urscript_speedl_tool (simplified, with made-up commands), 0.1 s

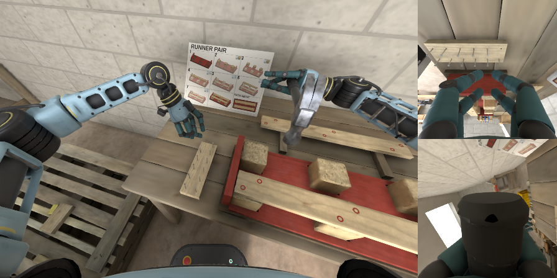R 197 249 457, -93 0 37, -12 95 -29, 0, tips 19 21 128, 19 30 141, -19 11 140, -19 -12 140. L -44 399 359, 46 88 -14, 31 -1 95, 13, tips 19 15 131, 19 -14 131, -19 -14 131, -19 14 131. Base. Head 0 50. Camera 515, 0 77 63, 100 0 0

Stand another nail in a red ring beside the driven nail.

right: speedl(in_tool([0.000, 0.000, 0.000, 0.00, 0.00, 0.00]), a=5)
right: rq_move(255)
right: set_thumb([0.000, 0.000, 0.000])
right: set_index([0.000, 0.000, 0.000])
right: set_middle([0.000, 0.000, 0.000])
right: set_ring([0.000, 0.000, 0.000])
left: speedl(in_tool([0.000, 0.000, 0.000, 0.00, 0.00, 0.00]), a=5)
left: rq_move(225)
left: set_thumb([0.000, 0.000, 0.000])
left: set_index([0.000, 0.000, 0.000])
left: set_middle([0.000, 0.000, 0.000])
left: set_ring([0.000, 0.000, 0.000])
set_base([0.000, 0.000, 0.00])
set_head([0.00, 0.00])
